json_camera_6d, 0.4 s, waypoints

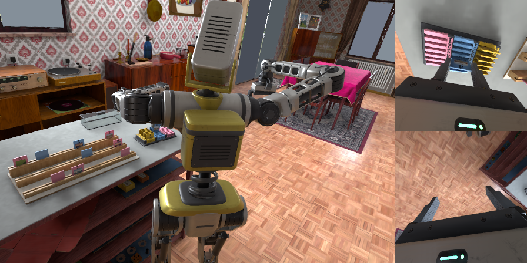R 307 -119 1242, -10 89 44, -98 -1 -21, 110. L -226 -38 1390, -19 91 36, -72 12 -68, 47. Base. Camera 684, 10 -89 -44
{"right": {"position": [0.307, -0.119, 1.242], "rotation": [0.184, 0.456, -0.870, -0.977, -0.009, -0.212], "gripper": 0.110}, "left": {"position": [-0.226, -0.038, 1.390], "rotation": [0.661, 0.396, -0.637, -0.725, 0.117, -0.679], "gripper": 0.047}, "base": [0.000, 0.000, 0.000]}

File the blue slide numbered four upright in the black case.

{"right": {"position": [0.307, -0.119, 1.242], "rotation": [0.185, 0.456, -0.871, -0.977, -0.009, -0.212], "gripper": 0.110}, "left": {"position": [-0.224, -0.036, 1.390], "rotation": [0.668, 0.393, -0.632, -0.718, 0.120, -0.685], "gripper": 0.043}, "base": [0.000, 0.000, 0.000]}
